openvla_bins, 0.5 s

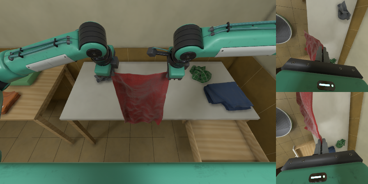R 134 -77 527, 1 26 97, 1 -97 26, 3. L -114 -85 531, 4 26 96, 11 -96 26, 3. Base. Head 0 51. Camera 1683, 0 -62 -78

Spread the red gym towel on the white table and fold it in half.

128 154 161 128 128 128 8 128 153 160 128 128 128 9 128 128 128 128 128
